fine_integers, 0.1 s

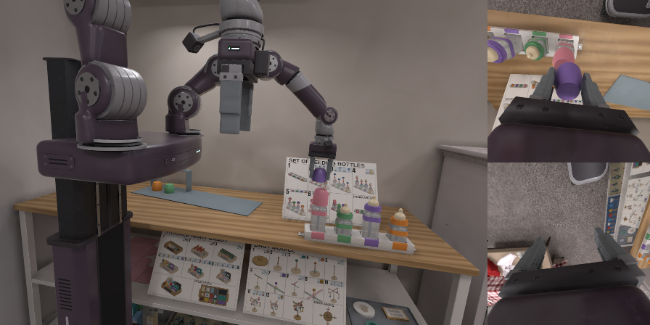R 332 -248 440, 0 0 -100, 0 100 0, 94. L 543 332 249, 0 7 -100, -99 12 1, 50. Base. Camera 419 -679 455, -16 97 -17, 98 17 5
33199,-24761,43966,0,-31402,13,9400,54267,33171,24910,-20536,23194,826,5046,0,0,0

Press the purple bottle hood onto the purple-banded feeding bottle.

33155,-24747,43980,-1,-31405,22,9400,54998,32858,23798,-20478,23150,693,4075,-18,6,0
